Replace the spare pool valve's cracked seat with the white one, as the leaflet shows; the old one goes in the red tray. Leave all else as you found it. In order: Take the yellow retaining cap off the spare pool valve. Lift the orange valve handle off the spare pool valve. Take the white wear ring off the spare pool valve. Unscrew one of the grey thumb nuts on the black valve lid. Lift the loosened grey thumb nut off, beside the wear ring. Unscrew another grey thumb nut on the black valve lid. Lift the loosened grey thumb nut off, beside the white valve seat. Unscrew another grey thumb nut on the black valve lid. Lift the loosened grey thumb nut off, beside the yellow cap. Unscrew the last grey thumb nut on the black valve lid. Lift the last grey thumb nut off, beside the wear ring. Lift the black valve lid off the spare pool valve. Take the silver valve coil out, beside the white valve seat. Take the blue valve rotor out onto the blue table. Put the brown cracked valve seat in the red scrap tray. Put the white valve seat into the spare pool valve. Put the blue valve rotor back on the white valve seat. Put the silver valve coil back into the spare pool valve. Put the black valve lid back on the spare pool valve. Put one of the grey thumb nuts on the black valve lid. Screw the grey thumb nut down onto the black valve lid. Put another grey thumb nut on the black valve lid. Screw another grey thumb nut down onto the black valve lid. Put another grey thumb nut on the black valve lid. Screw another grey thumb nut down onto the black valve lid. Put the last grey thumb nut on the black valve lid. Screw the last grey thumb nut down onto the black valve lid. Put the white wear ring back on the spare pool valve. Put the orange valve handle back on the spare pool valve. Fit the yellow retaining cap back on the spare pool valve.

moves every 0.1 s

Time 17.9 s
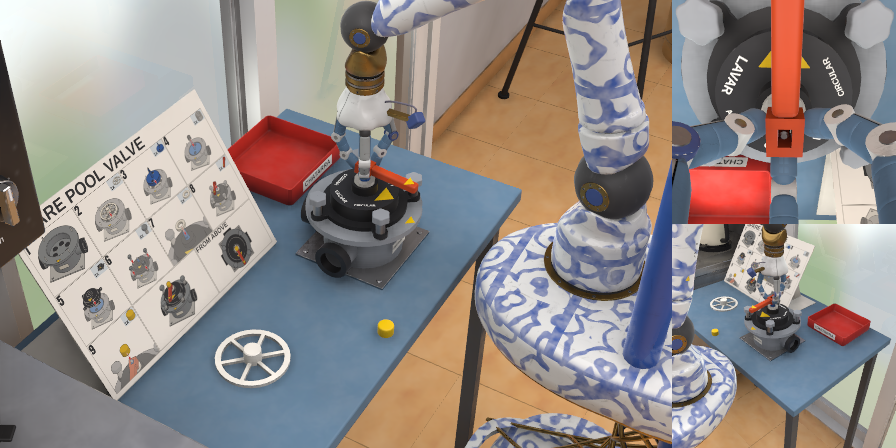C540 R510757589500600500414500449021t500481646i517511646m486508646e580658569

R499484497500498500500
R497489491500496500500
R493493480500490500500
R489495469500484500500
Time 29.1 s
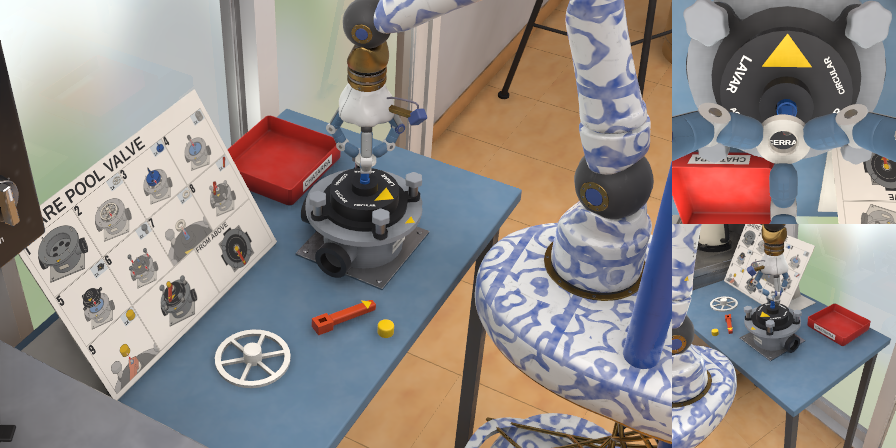C540 R511756590500600500414500450028t500477632i519511633m481510632e581658569

R506495518
R510501530
R514508541
R516514548
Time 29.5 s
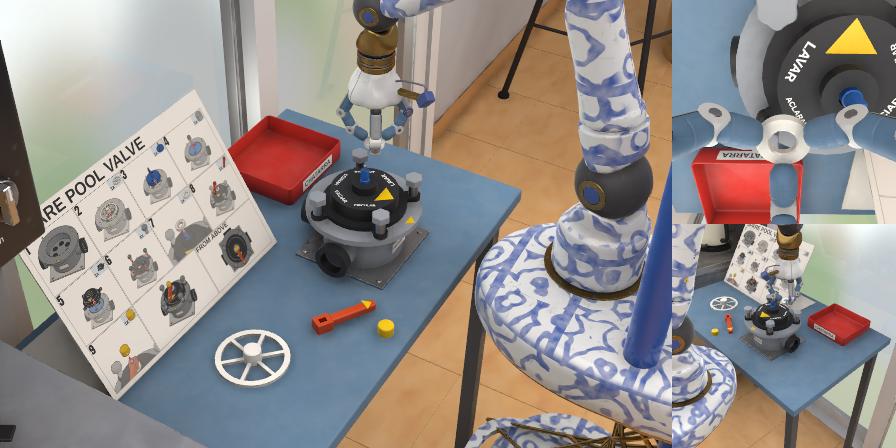C540 R515757604500600500414500450028t500477632i519511633m481510632e581658572

R517519550
R516523547e496509528
R515528545
R514533542
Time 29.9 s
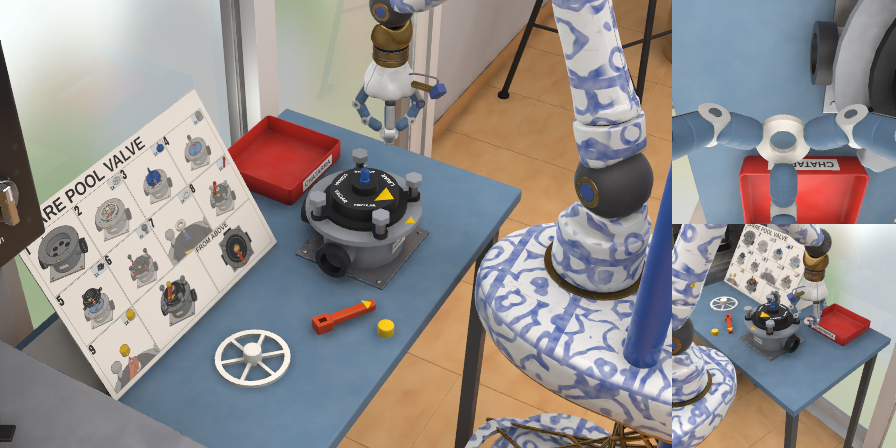C540 R521768625500600499414500450028t500477632i519511633m481510632e579663584

R513538537
R511542533
R509546526
R506548519
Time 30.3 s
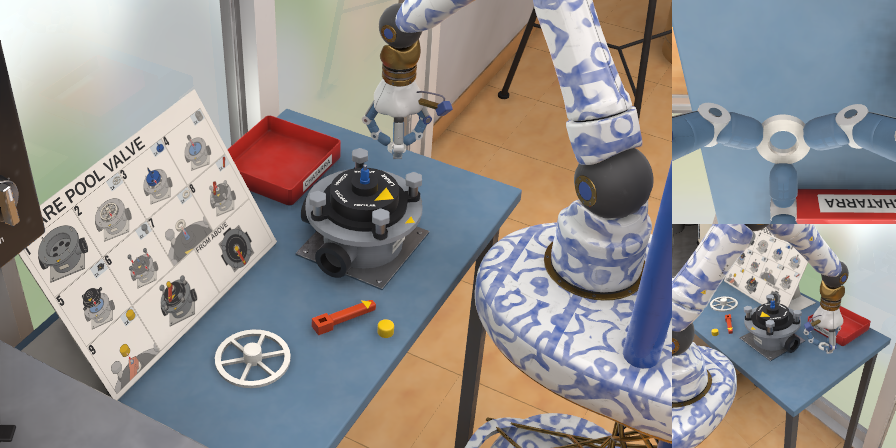C540 R526787638500600499413500450028t500477632i519511633m481510632e575671597

R503542511
R502533504t500504498i495496497m505496497
R501521500t500501499i498498499m502499499
R500512500t500499500i501500500m499500500
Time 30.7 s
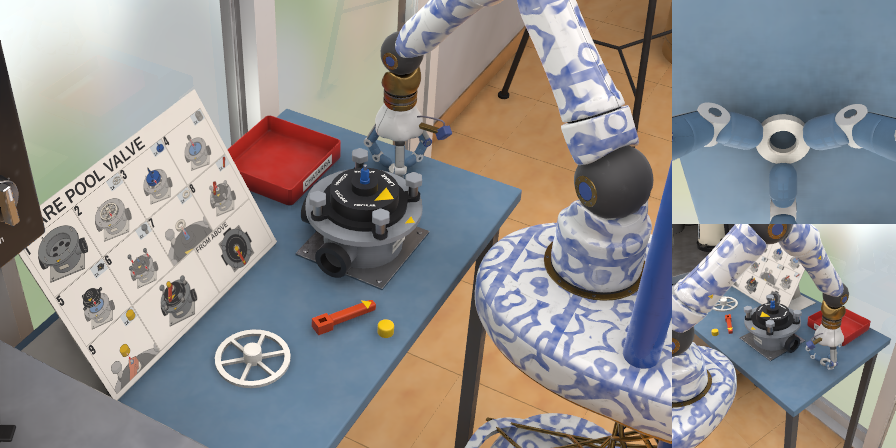C540 R526800640500600500413500450028t500477632i519511633m481510633e570678605

Ri501501500m499501500
R500501499t500498500i502502500m498502500
Rt500497500i503502500m497502500
Rt500494500i506503500m494503500
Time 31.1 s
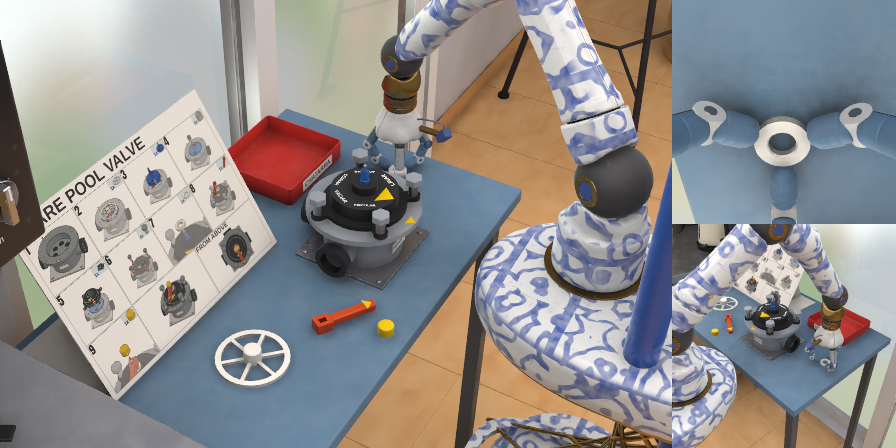C540 R526801640500600500413500450034t500474632i521512632m479512632e570679605

Ri505503500m495503500
hold
hold
Rm499501500
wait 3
